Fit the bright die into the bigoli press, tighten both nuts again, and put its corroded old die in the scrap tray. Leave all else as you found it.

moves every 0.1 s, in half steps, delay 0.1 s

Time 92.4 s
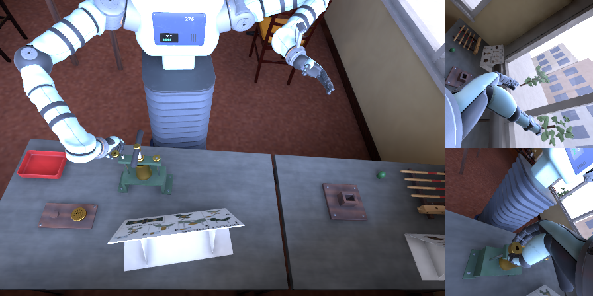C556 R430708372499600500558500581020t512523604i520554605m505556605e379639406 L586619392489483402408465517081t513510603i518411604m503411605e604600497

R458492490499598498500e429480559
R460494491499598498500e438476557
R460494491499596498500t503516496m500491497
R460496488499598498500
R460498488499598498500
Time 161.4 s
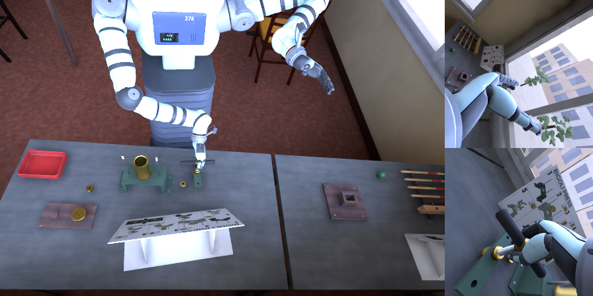C556 R507748389484598487519490402013t513525605i520552606m505549605e442672410 L586619392489483402408465517081t513510603i518411604m503411605e604599497

Rt500487500i500514500m500518500
Rt500484500i500516500m500518500
Rt500482500i500517500m500517500
Rt500481500i500517499m500517500
Rt500487499i500513499
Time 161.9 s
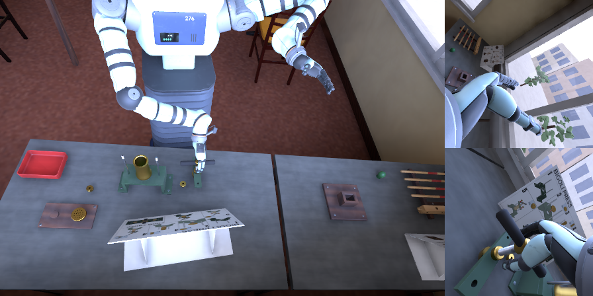C556 R507748389484598487519490402051t512508605i520571606m505571605e442672410 L586619392489483402408465517081t513510603i518411604m503411605e604599497

hold
Rm500503500
hold
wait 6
R498496501
R498482501
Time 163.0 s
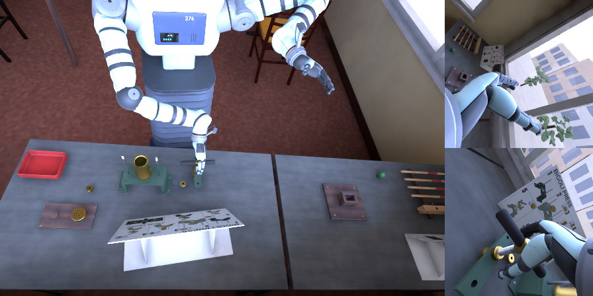C556 R507748389484598487519490402077t512495604i520584605m505584605e442672410 L586619392489483402408465517081t513510603i518411604m503411605e604599497

R496464501500502497500
R490436500498506494500
R480412498493508488500e461470470
R458398495485508471500e426468465
R437394492477510455500e392476471
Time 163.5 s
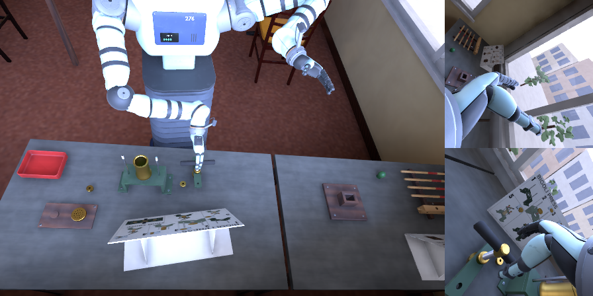C556 R504732388492598484514485402077t512495604i520584605m505584605e436668405 L586619392489483402408465517081t513510603i518411604m503411605e604599497

R422396488476512450500e373496492
R412404486482514455500e364526522
R398424479496518475500e372534538
R388448472513522497500e396504530
R384466467528526513500e418470512
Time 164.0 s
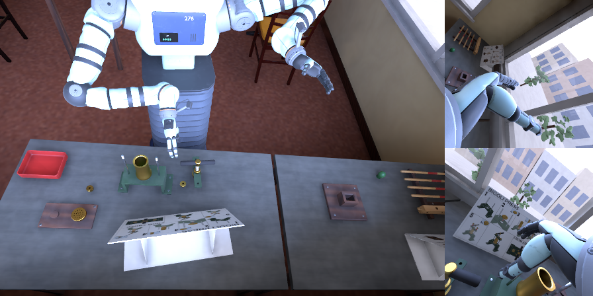C556 R481707383521593471493472404077t512495604i520584605m505584605e402669406 L586619392489483402408465517081t513510603i518411604m503411605e604599497

R384478464536526523500e433452502
R398494469536522523500
R416510475531518519500
R442530482518512513500
R468548489508506507500
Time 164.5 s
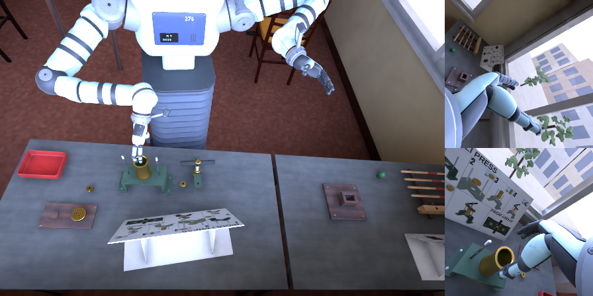C556 R454706375502600498476498403077t512495604i520584605m505584605e385659408 L586619391489483402408465517081t513510603i518411604m503411605e604599497

R486548496
R493540498
R496522501
R498506501500500500500
R498498501
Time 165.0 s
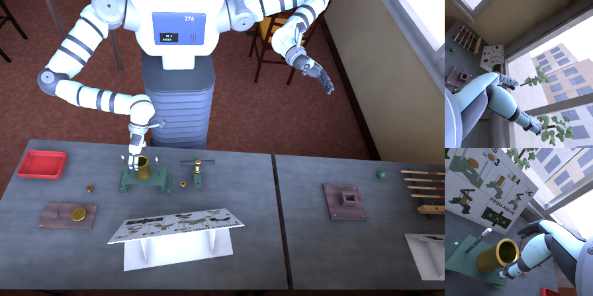C556 R451717374500600500475500403077t512495604i520584605m505584605e384663411 L586619392489483402408465517081t513510603i518411604m503411605e604599497

hold
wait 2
R498514501t500507500i500494500m500495500
R498528501
R500532503t500507500i500495500m500495500
R498532504t500506500i500495500m500495500
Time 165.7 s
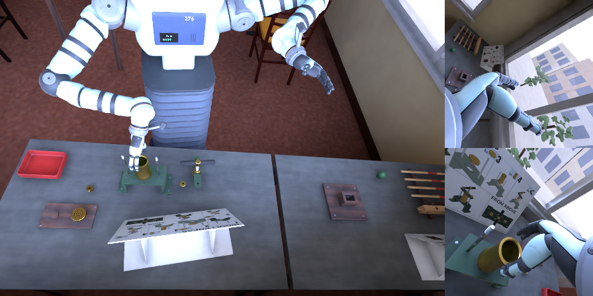C556 R451719374500600500475500403071t513498604i520581605m505581605e384665412 L586619392489483402408465517081t513510603i518411604m503411605e604599497

R498518504t500507500i500494500m500495500
R498502501t500507500m500495500
R498498501t500506500i500494500m500495500
Rt500501500i500494500m500495500
Ri500495500m500495500
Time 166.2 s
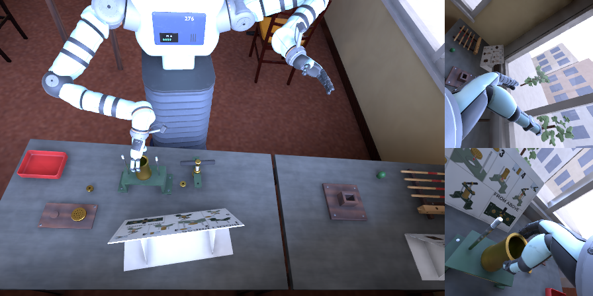C556 R451725374500600500475500403053t513507604i520572605m505573605e385667413 L586619392489483402408465517081t513510603i518411604m503411605e604599497

Ri499500500m500495500
Ri500501500m500495500
Rt501515499i499493500m500495499
Rt502530495i499485499m500488497
Rt503540489i499480497m500482495
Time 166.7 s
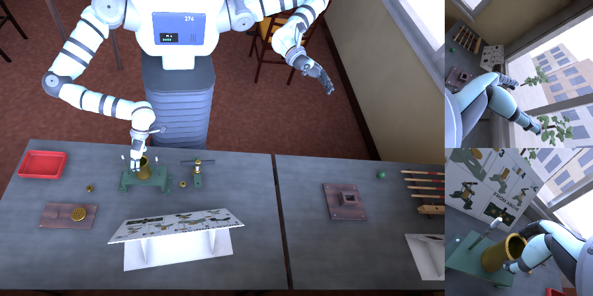C556 R451725374500600500475500403049t513508604i520569605m505569606e385667413 L586619392489483402408465517081t513510603i518411604m503411605e604599497

hold
Rt503539488i498479496m499481494
hold
R500496500
R498490501
R498484501
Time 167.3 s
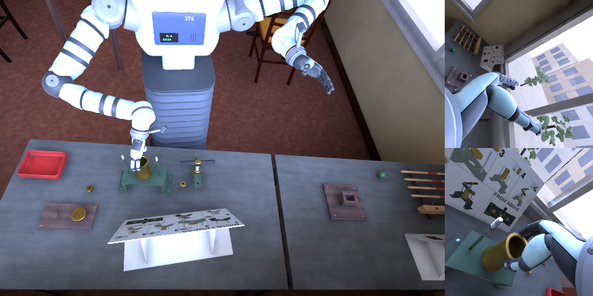C556 R451725374500600500475500403047t512510605i520569606m505568605e385667413 L586619392489483402408465517081t513510603i518411604m503411605e604599497

R498476501
R498474501e499484493
R500476503
hold
hold
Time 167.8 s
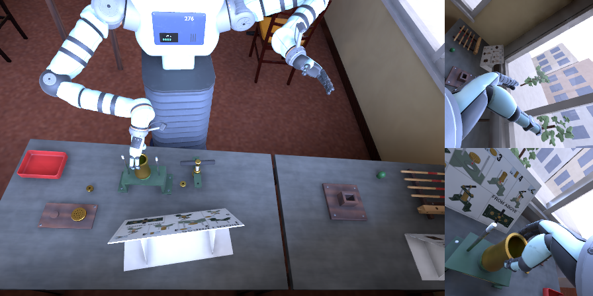C556 R451721374500600500475500403047t512510605i520569606m504568605e384665412 L586619392489483402408465517081t513510603i518411604m503411605e604599497

hold
R498492514
R498490532
R498490558
R496494578
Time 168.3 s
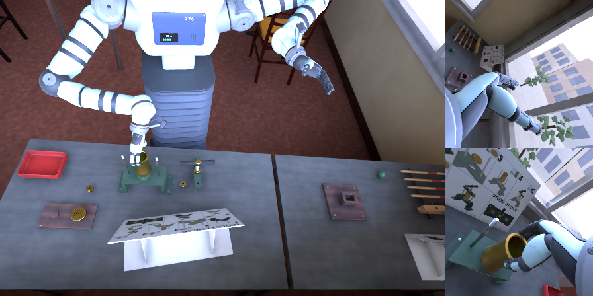C556 R451720379500600500475500403047t512510605i520569606m504568605e383666413 L586619391489483402408465517081t513510603i518411604m503411605e604599497

R485500584
R468506579e471512528
R444516555e451492532
R423526526e438472537
R412532509e434460540
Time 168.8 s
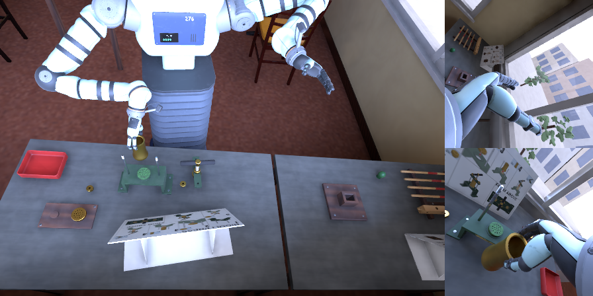C556 R442724397501600500475500403047t512510605i520569606m504568605e376669420 L586619392489483402408465517081t513510603i518411604m503411605e604600497

R412532502e439456539
R413532493e449454536
R418532484e460456530
R423534472e471464521
R429534459e482474512
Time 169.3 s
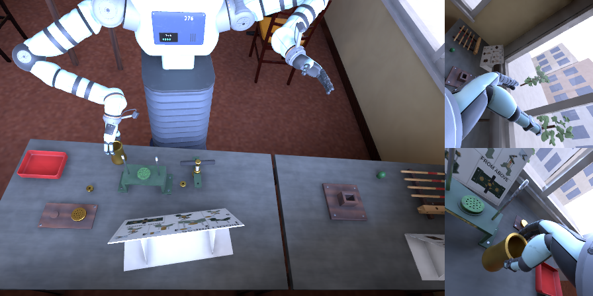C556 R419735395500600500475500403047t512510605i520569606m504568605e360657430 L586618392489483402408465517081t513510603i518411604m503411605e604599497

R438536455e491484505
R450534460
R470530478499500498500
R489526496500500497500
R500516503t505539488
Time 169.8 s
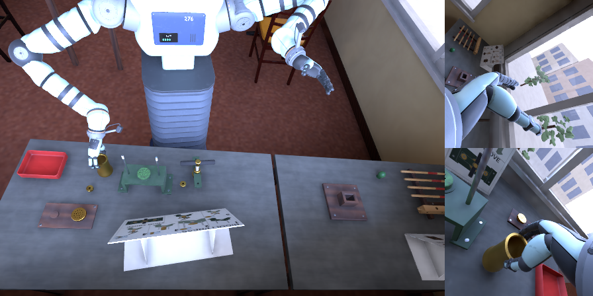C556 R406746385501600500475501403047t512510605i520569606m504568605e358655432 L586619391489483402408465517081t513510603i518411604m503411605e604599497

R502508506
R502500503
R501496502
hold
hold
R501498502t502521497i499489499m501490498
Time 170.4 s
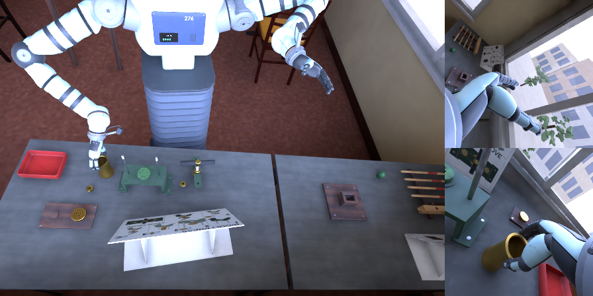C556 R406749385502600500475501403047t512510605i520569606m504568605e359657432 L586619392489483402408465517081t513510603i518411604m503411605e604599497

Rt500501500i500500501m500499500
Rt500499500i500501500m500501500
Rt500499500i500502500m500501500
Rt500499500i500502500m500502500
Rt501498500i500502500m500502500
R500498503t501491499i500508500m500509500
Rt501488499i500512499m500513499
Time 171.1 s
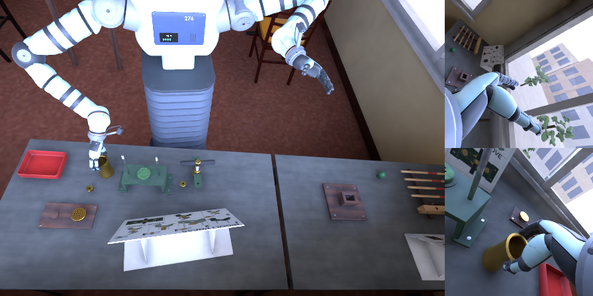C556 R406749385502600500475501403053t512506605i520572606m504571605e359658432 L586619392489483402408465517081t513510603i518411604m503411605e604599497

Rt500488500i500511500m501514500
Rt500493500i500507499m501507500
Rt500498500i500502500m501502500
Ri500499500
hold
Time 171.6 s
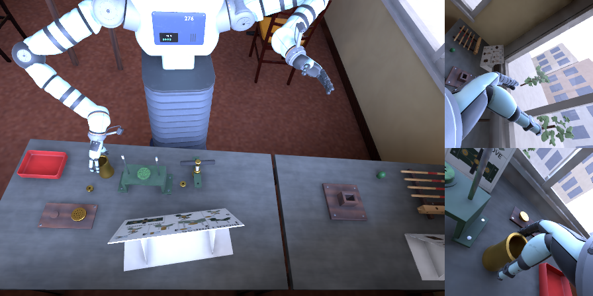C556 R406749385502600500475501403079t513493604i520584606m505585605e359658432 L586619392489483402408465517081t513510603i518411604m503411605e604599497

hold
hold
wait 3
R500488500
R500472500
R505454506497500502500
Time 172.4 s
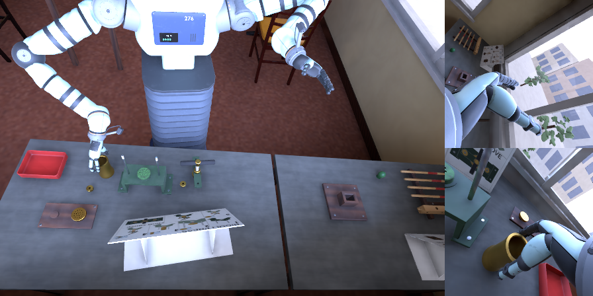C556 R406748385502600500475501403077t513494604i520581607m506585605e359657432 L586619392489483402408465517081t513510603i518411604m503411605e604599497

R517434515494500502500
R540440534487500500500e495492504
R573466562479500499500e512544508
R599486569478500497500e532588508
R611496559486500498500e554606500
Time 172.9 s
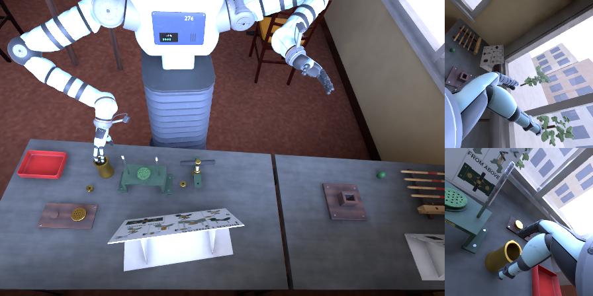C556 R415736392501600491475491404077t513494604i520581607m506585605e358657434 L586619392489483402408465517081t513510603i518411604m503411605e604599497

R618502539503500500500e577602487
R624508514518500501500e596588472
R607510476522500503500e593556456
R572510430517500502500e573514444
R538508403510500500500e549484446
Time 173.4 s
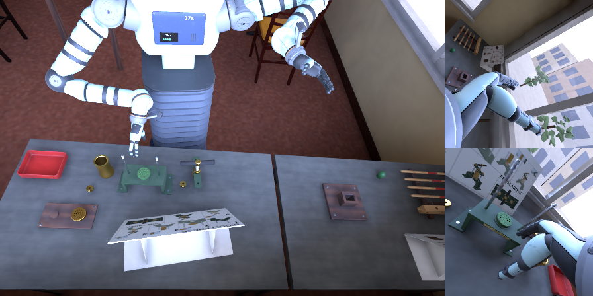C556 R446737398500600495475496403077t513494604i520581607m506585605e378680428 L586619392489483402408465517081t513510603i518411604m503411605e604599497

R514506399e531472455
R499504419
R496504447
R495504471
R497500490
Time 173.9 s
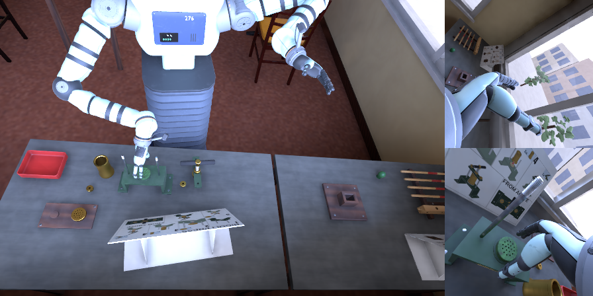C556 R452740376500600500475500403077t513494604i520581607m506585605e388676418 L586619391489483402408465517081t513510603i518411604m503411605e604599497

hold
hold
hold
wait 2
R496498501
hold
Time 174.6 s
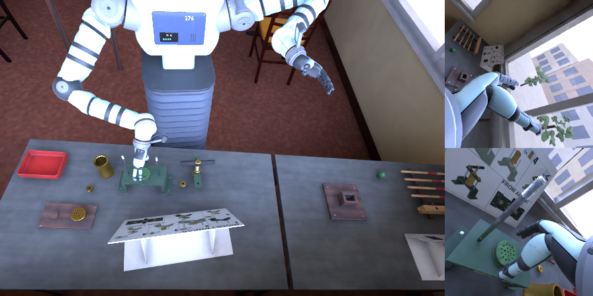C556 R451741374500600500475500403077t513494604i520581607m506585605e388676417 L586619392489483402408465517081t513510603i518411604m503411605e604598497

hold
hold
R498510501t500507500i500501499m500494500
R498522501t500512500i500495499m500489500
R500526503t500512500m500488500
R500524503t500512500m500488500
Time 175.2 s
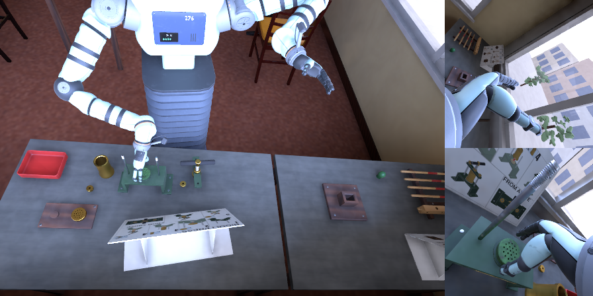C556 R451743374500600500475500403068t513500605i520579607m506580605e388677418 L586619392489483402408465517081t513510603i518411604m503411605e604598497

R500514503t500512500i500495499m500488500
R498502501t500501500i500491499m500495500
Ri500490500m499500500
Rt500501500i500502500m500499500
Rt500509499i500502500m500497499
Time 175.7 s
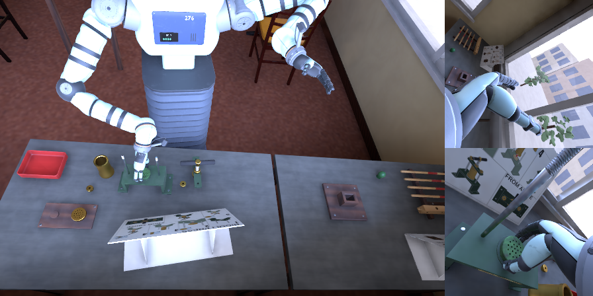C556 R451747374500600500475500403051t513507604i520570606m505570605e389678419 L586619392489483402408465517081t513510603i518411604m503411605e604598497

Rt501516499i500499500m500494499
Rt501518498i500494499m500491498
Rm500490498
Rt501517498i500493500m500488498
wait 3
R498492501
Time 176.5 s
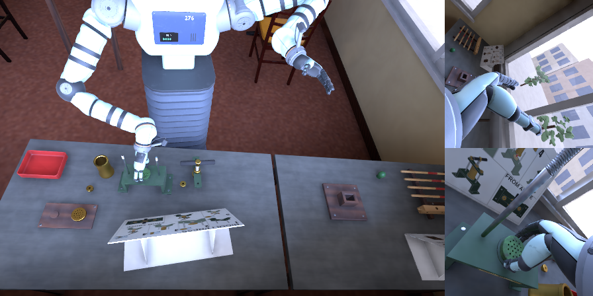C556 R451747374500600500475500403049t513509605i520570606m505571605e389678419 L586619392489483402408465517081t513510603i518411604m503411605e604598497

R498484501
R500474500e495488491
R498470501
R500480503
R498488501
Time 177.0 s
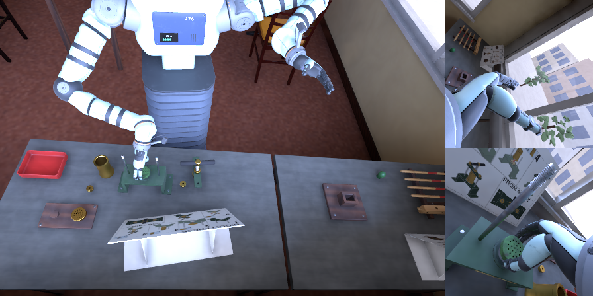C556 R451743374500600500475500403048t513510605i520570606m505569605e388677418 L586619391489483402408465517081t513510603i518411604m503411605e604599497

R498494501
hold
R498496504
R500492516
R499488534
R499486562
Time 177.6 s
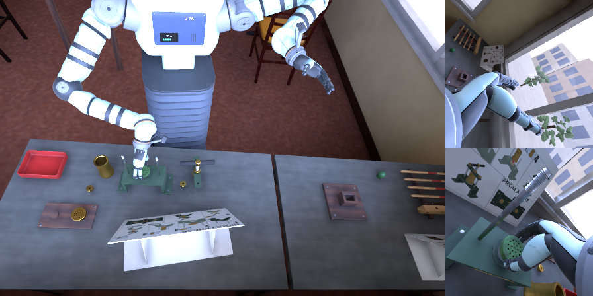C556 R451742375500600500475500403048t513510605i520570606m505569605e387677418 L586619391489483402408465517081t513510603i518411604m503411605e604599497

R493486587e478518530
R473484598e463510537
R450482594e444498545
R415480557e422464540
R386482517e408428532
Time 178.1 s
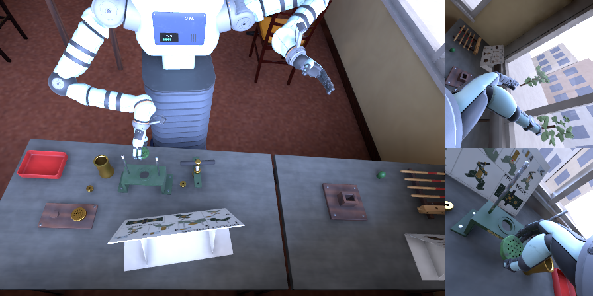C556 R446738397501600499475499403048t513510605i520570606m505569605e378679427 L586619392489483402408465517081t513510603i518411604m503411605e604599497

R372484497501504502500e410408531
R371486493501510502500e422406534
R373492489501518502500e439416536
R375498485500526500500e453426535
R375500482500532500500
